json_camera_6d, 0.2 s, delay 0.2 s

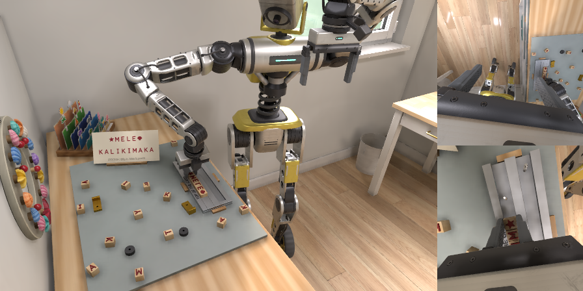R -104 101 1166, -14 65 75, 90 -23 37, 25. L 274 -171 803, 0 84 54, -99 8 -13, 110. Base. Camera 766, 0 -84 -54
{"right": {"position": [-0.104, 0.101, 1.166], "rotation": [-0.413, -0.728, 0.548, 0.900, -0.231, 0.370], "gripper": 0.025}, "left": {"position": [0.274, -0.171, 0.803], "rotation": [0.155, 0.536, -0.830, -0.988, 0.080, -0.133], "gripper": 0.110}, "base": [0.000, 0.000, 0.000]}

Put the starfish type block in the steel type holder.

{"right": {"position": [-0.103, 0.104, 1.166], "rotation": [-0.413, -0.728, 0.547, 0.899, -0.231, 0.371], "gripper": 0.038}, "left": {"position": [0.274, -0.171, 0.803], "rotation": [0.155, 0.536, -0.830, -0.988, 0.080, -0.133], "gripper": 0.110}, "base": [0.000, 0.000, 0.000]}
